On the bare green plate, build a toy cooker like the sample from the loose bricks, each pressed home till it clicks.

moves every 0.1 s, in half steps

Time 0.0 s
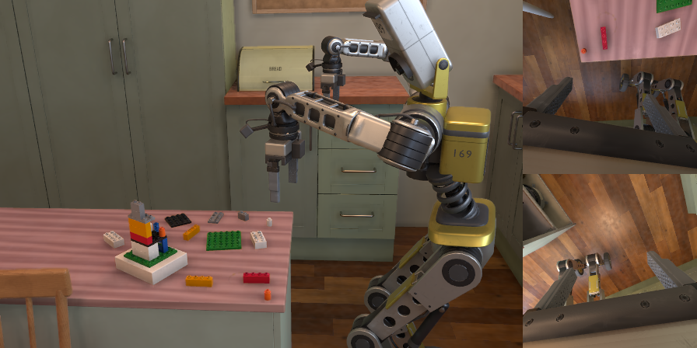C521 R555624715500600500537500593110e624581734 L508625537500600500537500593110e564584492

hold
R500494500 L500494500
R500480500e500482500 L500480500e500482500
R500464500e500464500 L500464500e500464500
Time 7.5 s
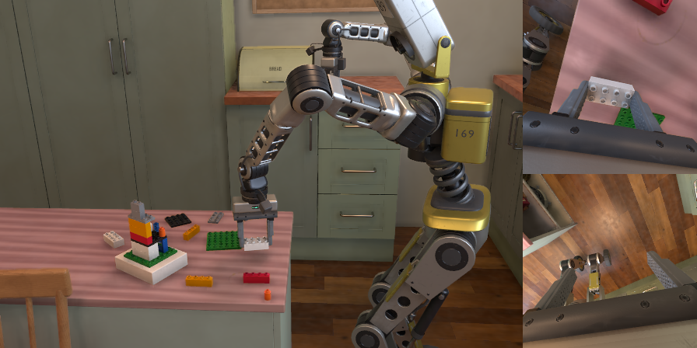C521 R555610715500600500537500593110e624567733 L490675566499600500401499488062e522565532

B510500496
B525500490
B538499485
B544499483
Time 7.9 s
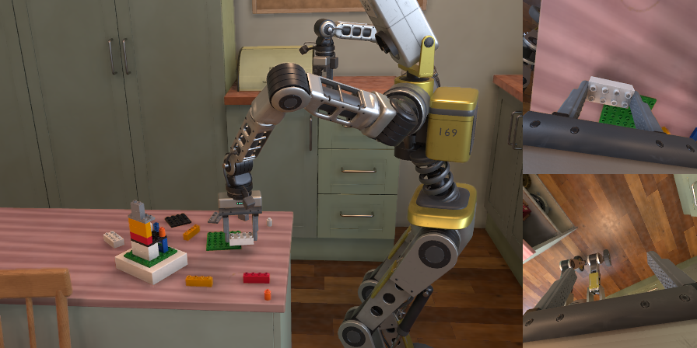C521 R547610722500600500540500592110e618567737 L477675575499600500400499491062e511565538

B540500484
B528500488
hold
hold
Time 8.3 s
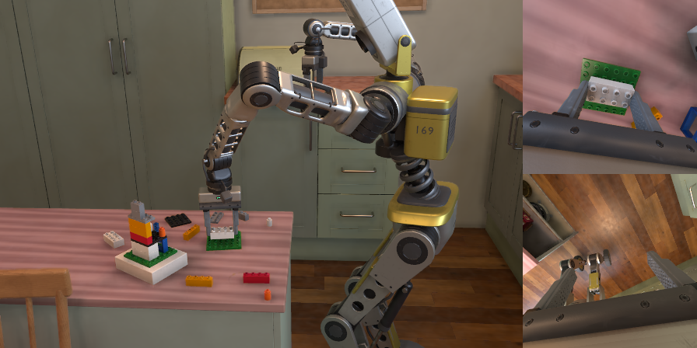C521 R541610728500600500543500590110e611567742 L467675584500600499400500494062e497565547

hold
hold
hold
hold
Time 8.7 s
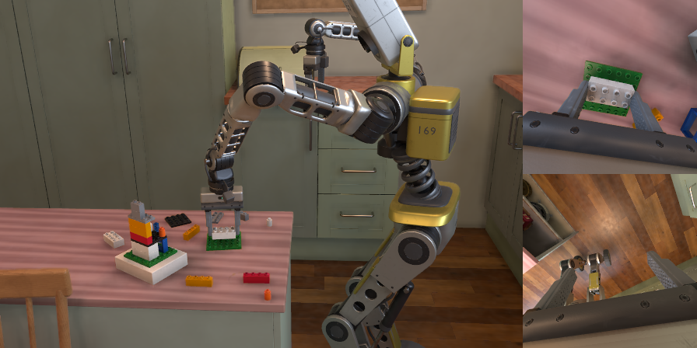C521 R542610727500600500543500590110e612567741 L468675583499600500400499494062e498565546

L500500500
L498506501
L498512501
L498514501
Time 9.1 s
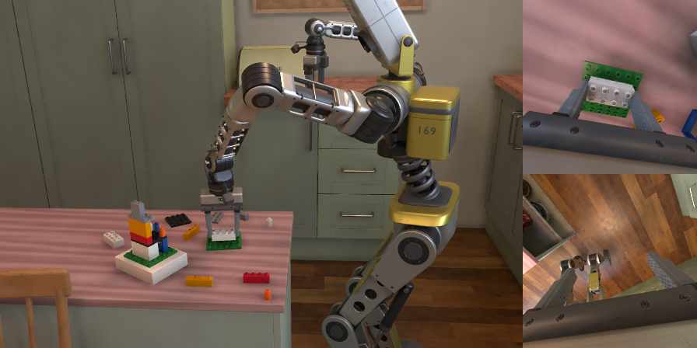C521 R542610727500600500543500590110e612567741 L468676583500600500400500494062e497566547

L498512501
L498508501
hold
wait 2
L503500501
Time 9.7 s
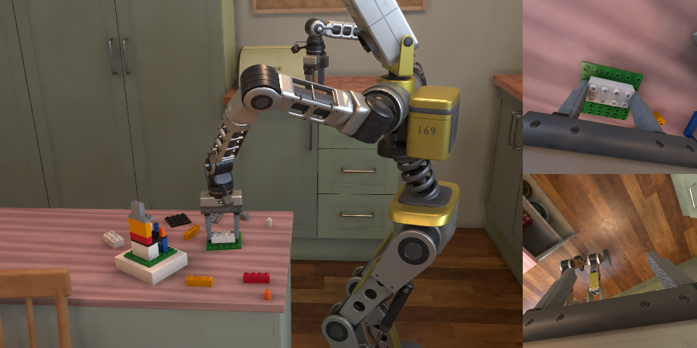C521 R542610727500600500543500590110e611567741 L467678583499600500400499494062e496567548

L503502501501500497500
hold
L499502498500500500500
L500500500
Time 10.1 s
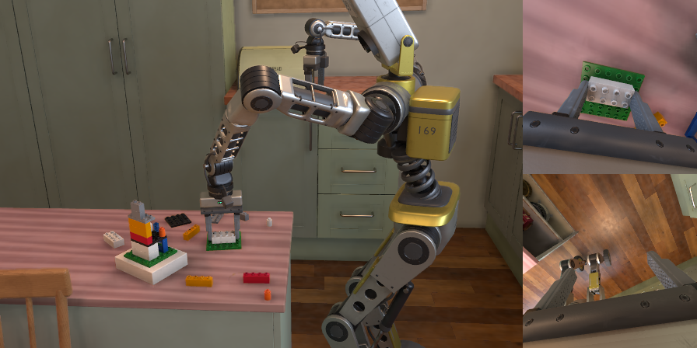C521 R542610727500600500543500590110e611567741 L468678583501600500400501494062e496567547

hold
hold
L499500498
hold
L499500498
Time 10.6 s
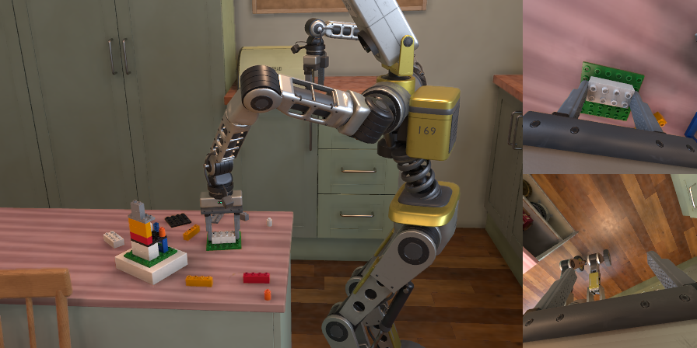C521 R542610727500600500543500590110e611567741 L468678583500600500400500494062e496567547

hold
hold
L500504500
L500508500
L500514500
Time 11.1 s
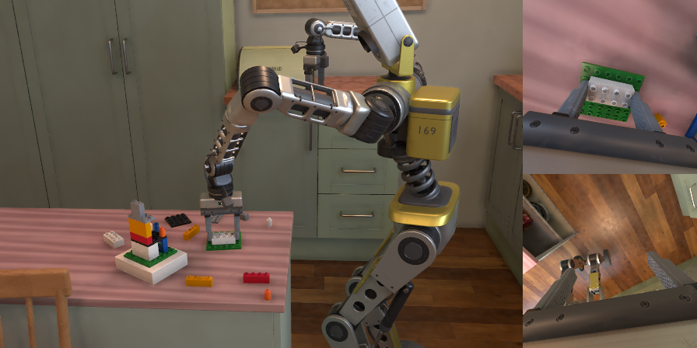C521 R542610727500600500543500590110e611567741 L467679583500600500400500494062e496568547

L500522500
L500530500
L500534500
hold
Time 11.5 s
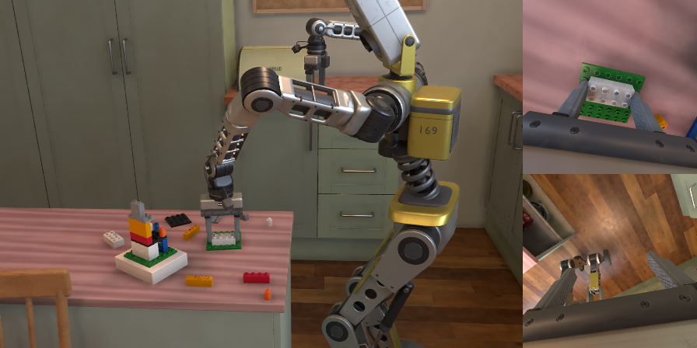C521 R543610727500600500543500591110e611567741 L467679583500600500400500494062e495569548

hold
L502534499
hold
L500532500
L500518500
L500504500
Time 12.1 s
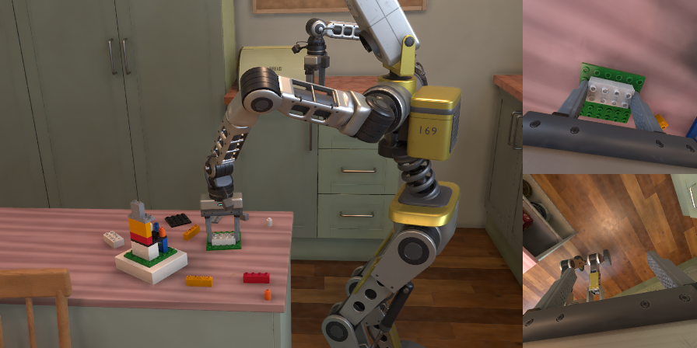C521 R542610727500600500543500590110e612567741 L467680583500600500400500494062e495568548

L500500500
L500500500500500500510
L500500500500500500509
hold
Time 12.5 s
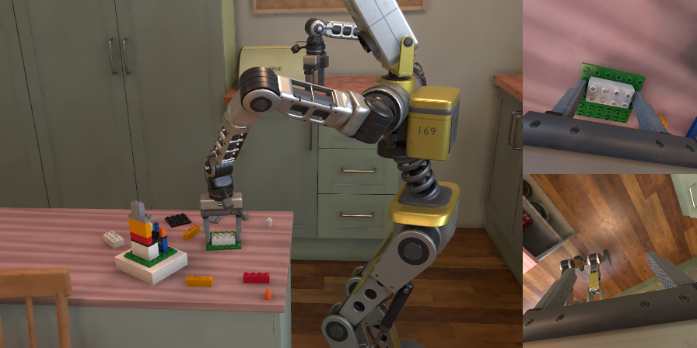C521 R542610727500600500543500590110e611567741 L467680583500600500400500494071e496568548

hold
L500498500
L501486502
L501472502500502500500
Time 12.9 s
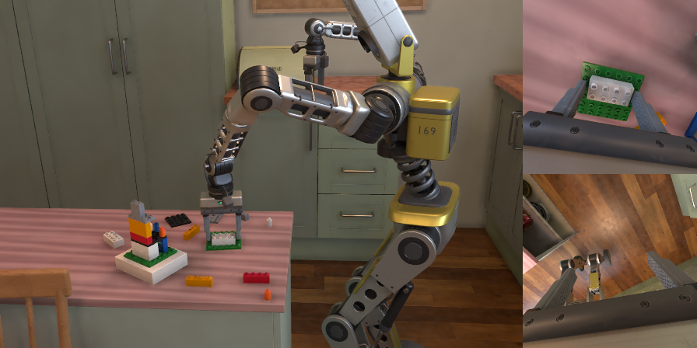C521 R542610727500600500543500590110e611567741 L467677583500600500400500494071e496567547

L500470500500510500500
L499478498500520500503
L497482499500528500500
L495482498500534500500
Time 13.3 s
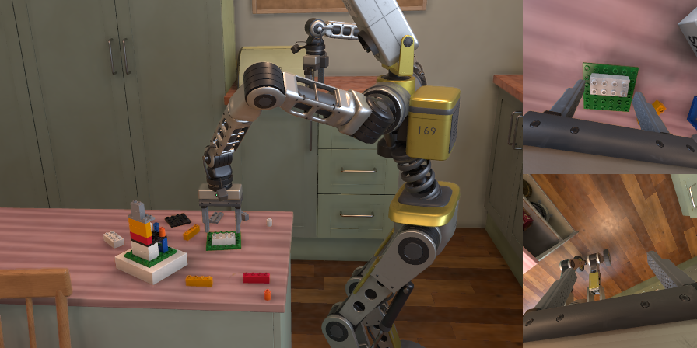C521 R542610727500600500543500590110e611567741 L467672583500600500401500511074e498565544

L494484496500536500500
L491488495500536500503
L489492494500536500500
L487494495500536500500
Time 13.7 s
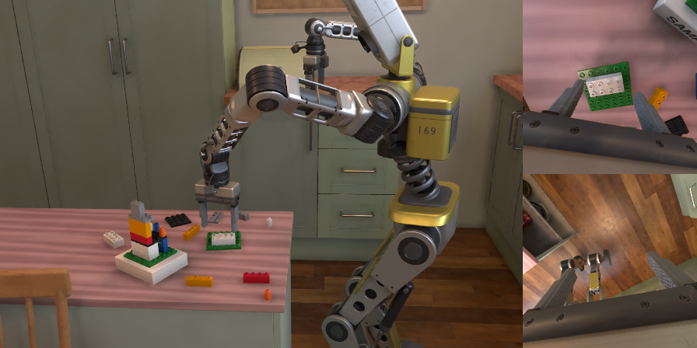C521 R542610727500600500543500590110e611567741 L465670582500600500406500535077e499566541

L487496495500536500500
L486500493500536500503
L488502492499536498500
L489502494499536498500
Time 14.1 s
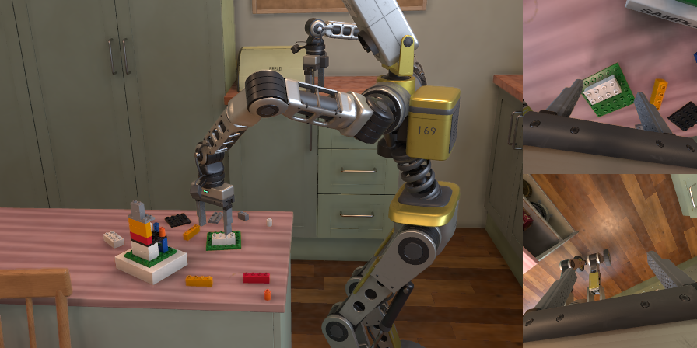C521 R542610727500600500543500590110e612567741 L462669580500600500422501562080e499568539

L488502497500534500500
L489502494500534500500
L488502492500536500500
L486502493500536500503
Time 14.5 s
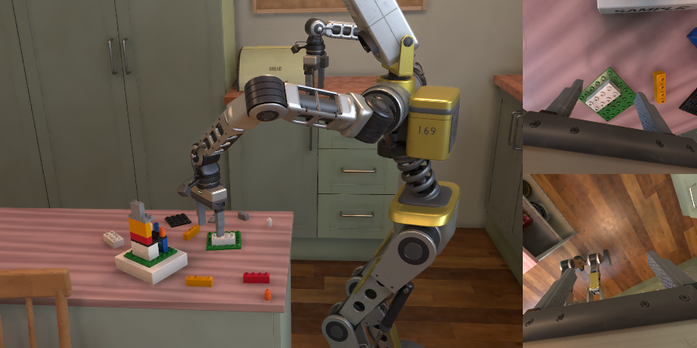C521 R542610727500600500543500590110e612567741 L459670579500600500442500581080e499570538

L486502493500536500500
L487502495500536500500
L487502495501536502500
L486502493500536500500
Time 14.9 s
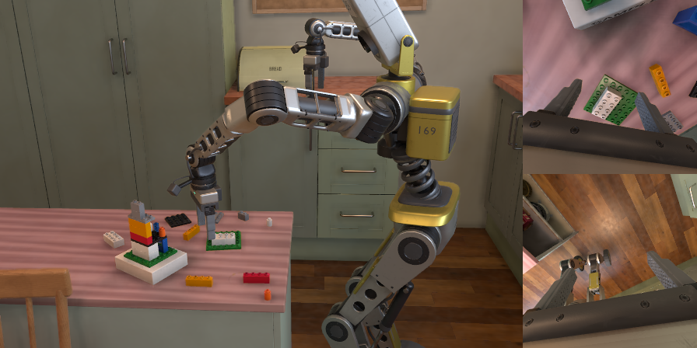C521 R542610727500600500543500590110e612567741 L456670578500600500466500594083e499573537

L486502493500536500500
L486504493500536500500
L486508493500534500500e494506507
L487512495500532500500e493498514
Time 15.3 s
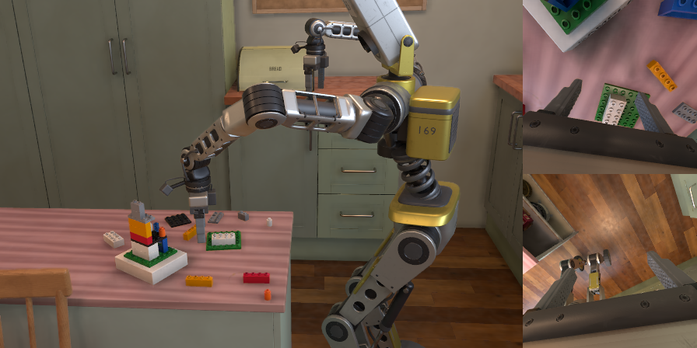C521 R542610727500600500543500590110e611567741 L454671576500600500490500599083e498575538

L490510498500526500500e494500511
L495508498500516500500e497504503
L499506498500508500500e500502500
hold
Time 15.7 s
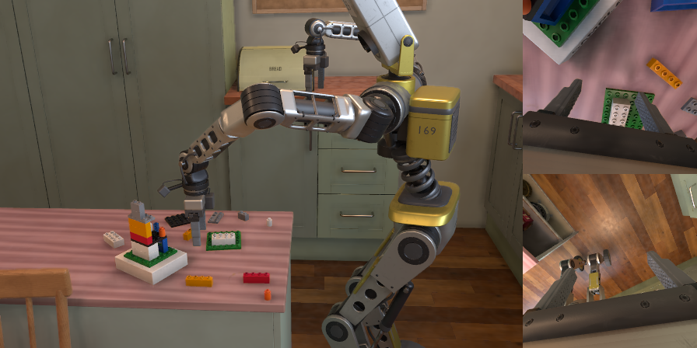C521 R542610727500600500543500590110e611567741 L452673576500600500504500600083e497575539

hold
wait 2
B500500496
B500500488
B500500480
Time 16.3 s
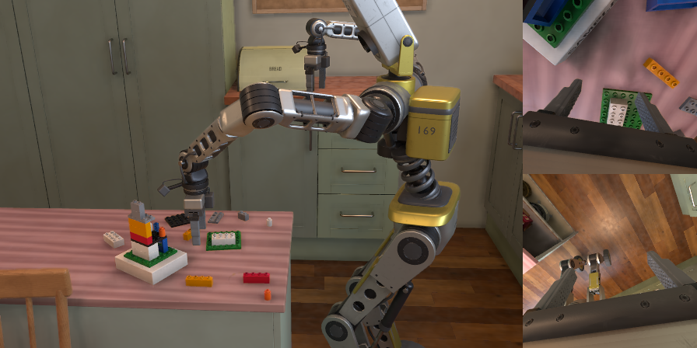C521 R543610728500600500544500590110e613567741 L452673578500600500505500600083e496575541

L499500503 B500500472
B500500464
R503500501 B500500456
B500500449
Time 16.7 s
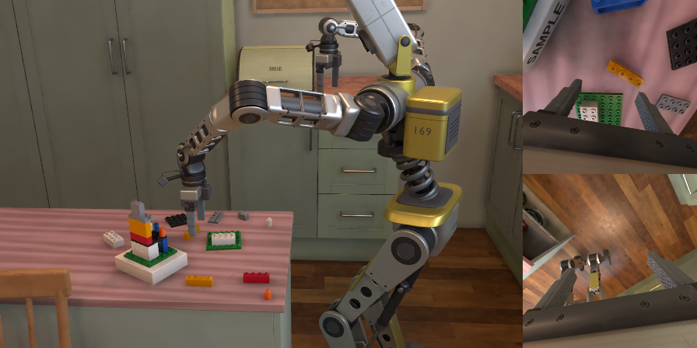C521 R554610732500600500552500586110e627567739 L449673591500600500514500599083e488575552

B500500443
L501500502 B500500438
B500500433
B500500428
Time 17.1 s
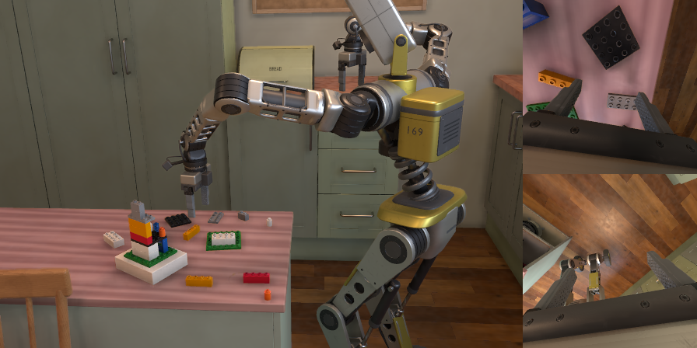C521 R579610739500600500568500573110e650567731 L447673623500600500535500594083e478575574

B500500425
B500500423
B500500421
R502500499 B500500419
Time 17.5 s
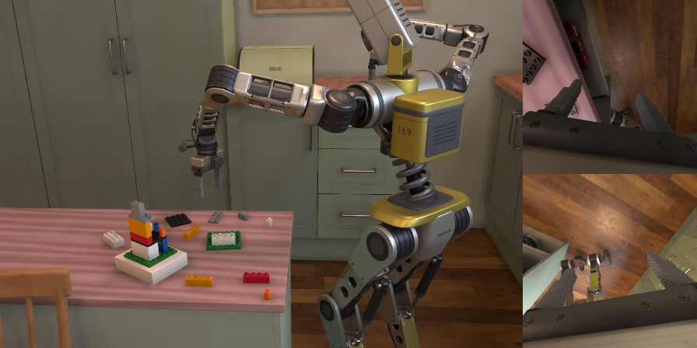C521 R609610740500600500584500555110e676567715 L453673658500600500556500583083e471575604

B500500419
B500500420
B500500422
B500500424
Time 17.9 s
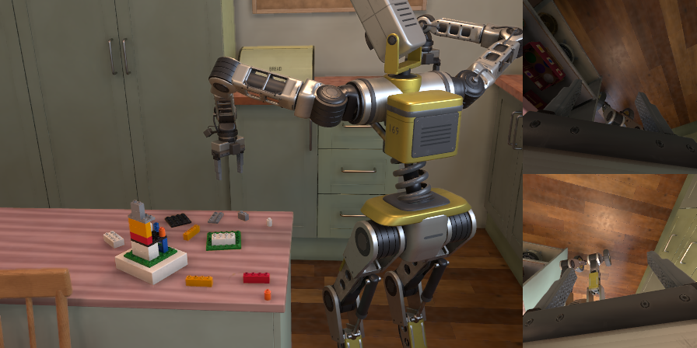C521 R639610733500600500595500532110e698567692 L468673693500600499575500567083e472575635

B500500427
B500500432
B500500437
R498500501 B500500442
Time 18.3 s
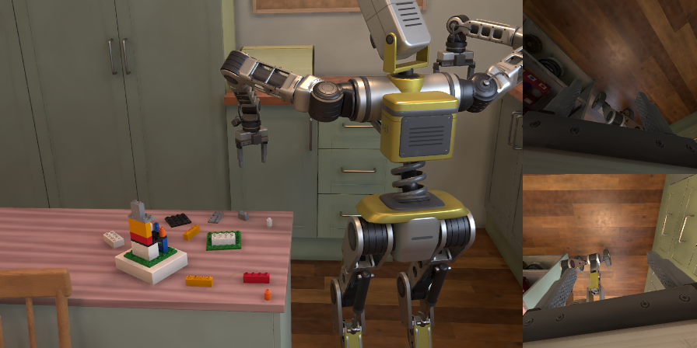C521 R663610721500600500599500511110e712567669 L487673718500600500587500549083e479575661

B500500448
B500500455
B500500462
L497500499 B500500470
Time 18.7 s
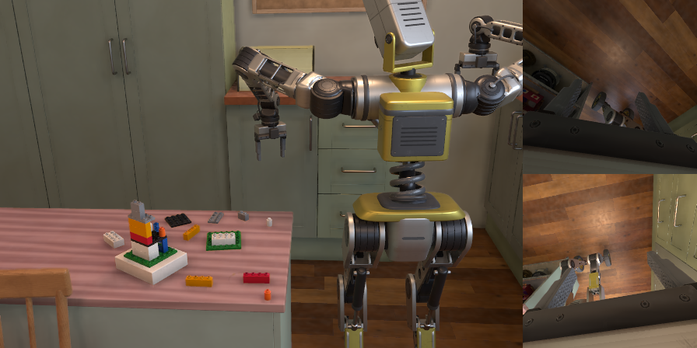C521 R677610710500600500600500497110e718567652 L503673733500600500593500536083e487575678

B500500478
R498500501 B500500486
R499500503 L499500498
R499500503 B501500501
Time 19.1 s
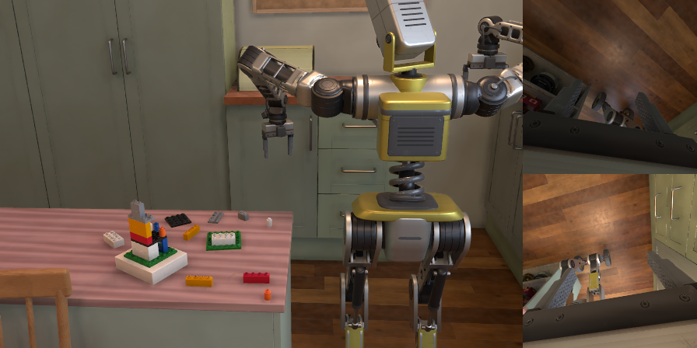C521 R682610707500600500600500492110e719567646 L508673737500600500595500532083e490575682

B505500507
B509500513
B513500519
B516500524
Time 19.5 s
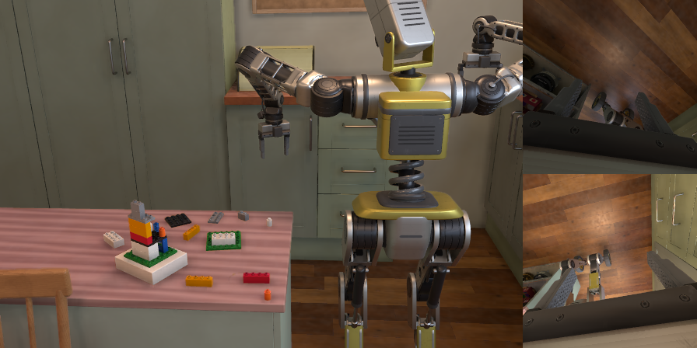C521 R678610713500600500600500496110e718567655 L504673737500600500594500535083e487575682

R498500501 L498500501 B520500529
B523501534
B527501539
L499502498 B530501544
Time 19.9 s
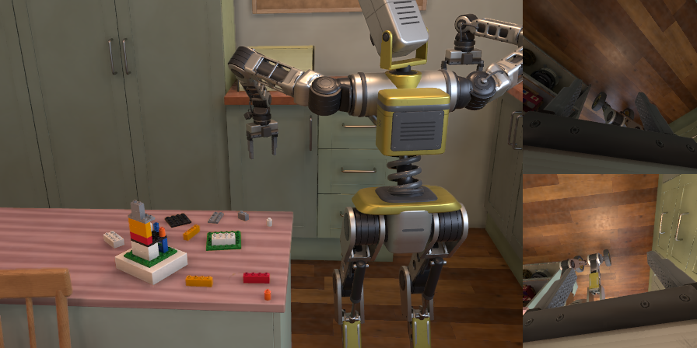C521 R668610731500600500600500506110e714567677 L492673737500600500589500545083e481575680

B533501549
B536502554
R498500501 L498500501 B538502558
B541503561
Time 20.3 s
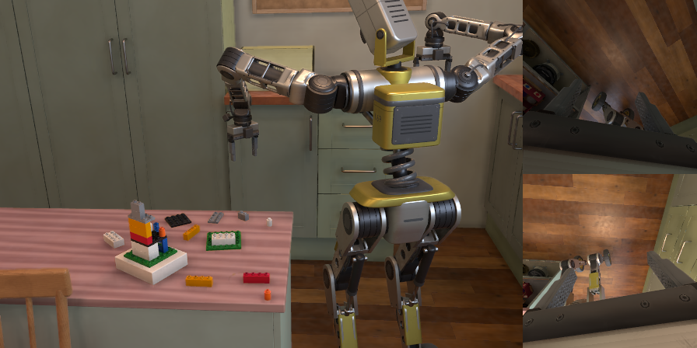C521 R651610754500600500598500520110e702567711 L476673734500600500582500557083e472575676

B544503565
B546503568
L499502498500498500500 B548503571
B550503574
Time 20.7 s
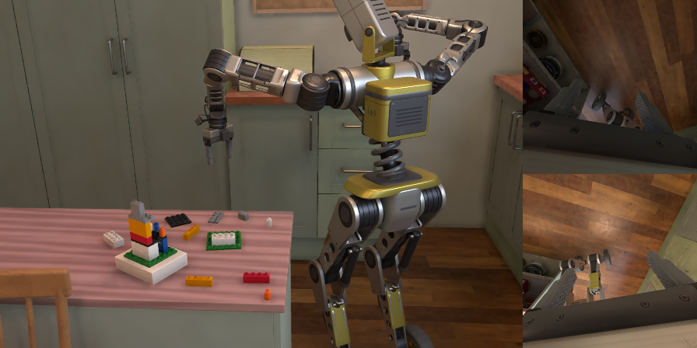C521 R617610785500600500591500542110e679567752 L451673726500600500566500575083e462575669

B552504577
R498500501 B553504579
B554504581
B555504582
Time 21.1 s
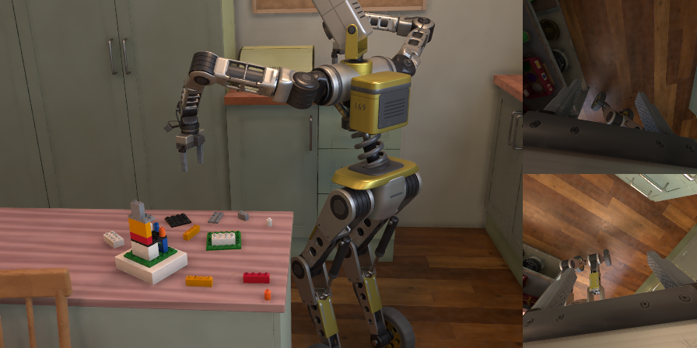C521 R580610806500600500580500561110e643567791 L431673713500600500549500587083e452575658

B556504583
B556504584
B556505584
B556505584
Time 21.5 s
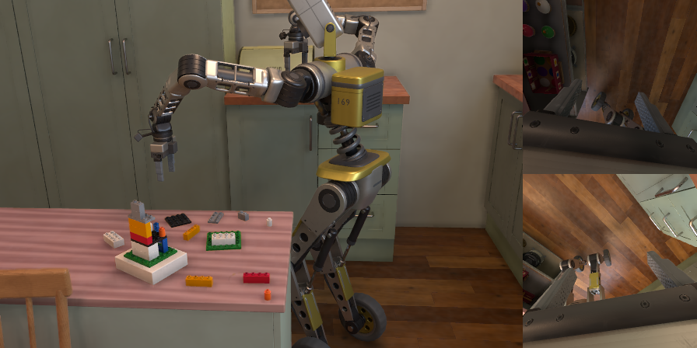C521 R524610822500600500559500581110e595567822 L408673689500600500522500598083e445575644

B556504583
B556504583
B555504582
B554504580
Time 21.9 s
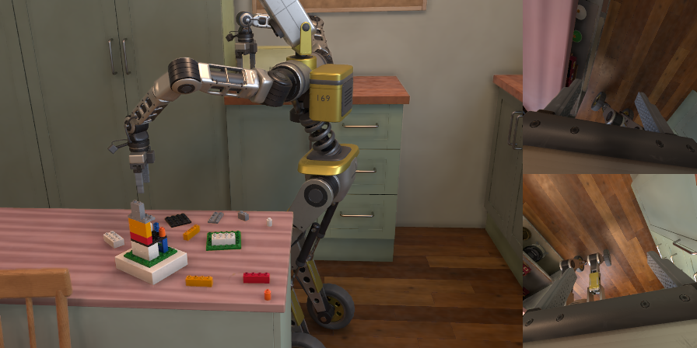C521 R472610821500600500536500593110e541567840 L394673663500600500496500600083e442575629

B552504578
B551504576
B549503573
B547503570
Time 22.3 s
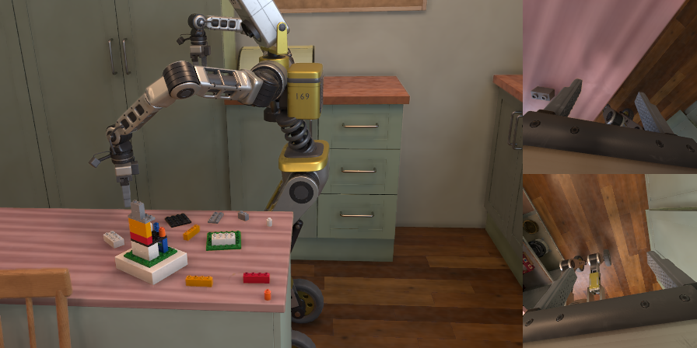C521 R426610808500600500513500599110e489567843 L388673637500600500472500596083e442575615

B545503567
B543503564
B541502560
B538502556
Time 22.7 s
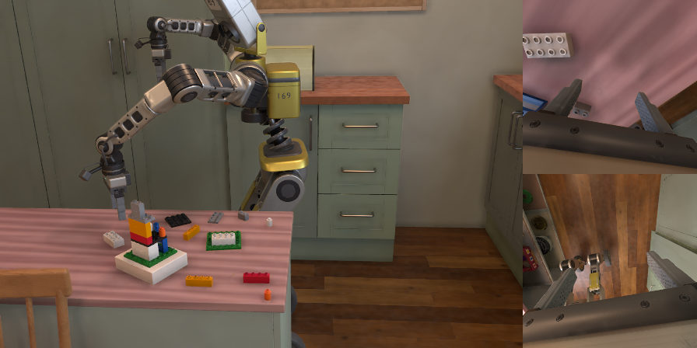C521 R395610792500600500495500600110e445567836 L387673616500600500456500590083e445575604

B535501552
L500500500 B531501547
R503500501 B528501542
L498498501 B525501537
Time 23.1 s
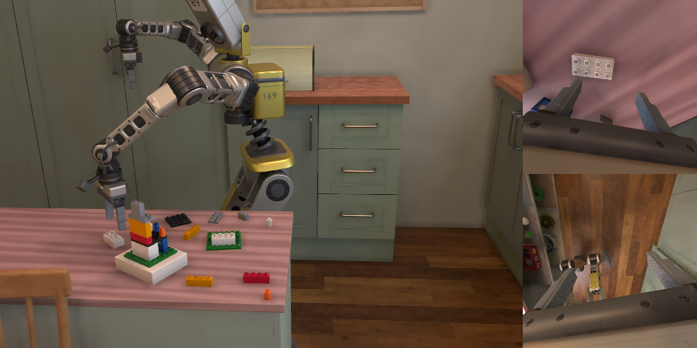C521 R368610772500600500478500598110e414567826 L390673597500600500441500581083e448575596

B522501533
B518501528
B515500522
L501500502500502500500 B511500516
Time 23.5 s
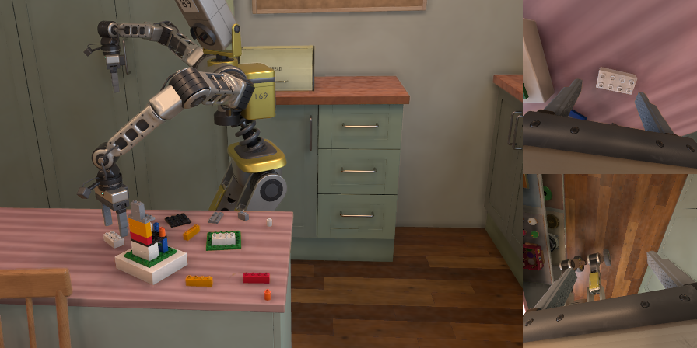C521 R355610760500600500470500595110e397567817 L393673588500600500434500575083e451575591

R500500504 L499500503 B507500511
B504500505
hold
R500500500
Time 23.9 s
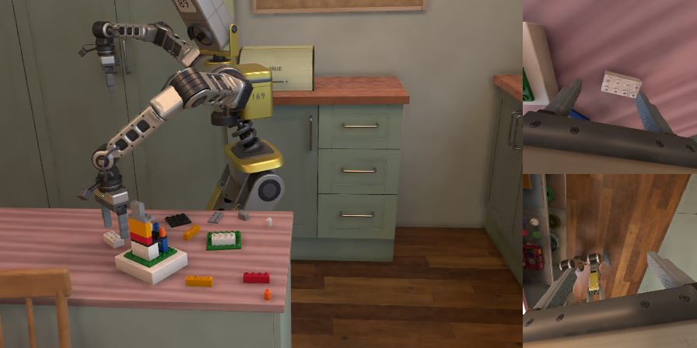C521 R353610757500600500468500595110e393567816 L393673586500600500433500575083e451575590

hold
hold
hold
L493506508
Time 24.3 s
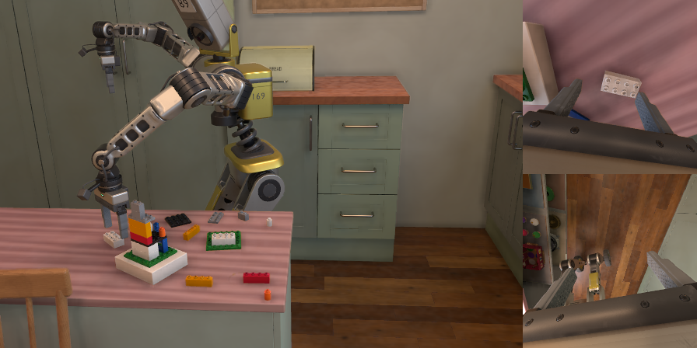C521 R353610757500600500468500595110e393567816 L393673586500600500433500575083e451575590

L484514514500502500500
L484524514
L488532512500502500500e461504516
L493530508e459492521
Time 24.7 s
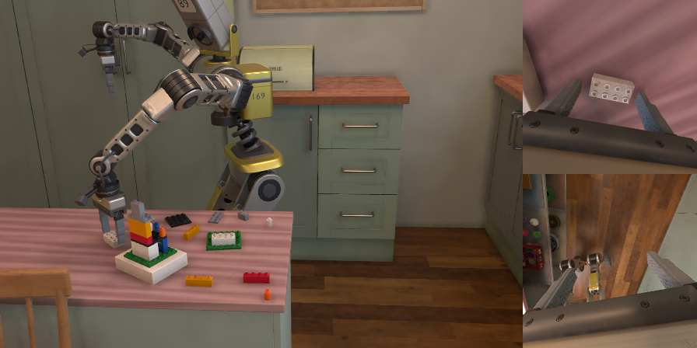C521 R353610757500600500468500595110e393567816 L390678589500600500434500576083e445576593

L496522502e469492519
L500512500e483496510
Le495500503
hold
hold
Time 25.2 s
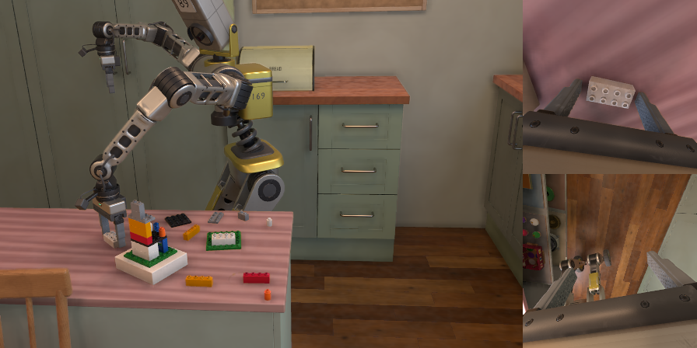C521 R353610757500600500468500595110e393567816 L390681589500600500435500576083e440575595

L500500500500500500460
L500500500500500500460
L500500500500500500460
L500500500500500500490
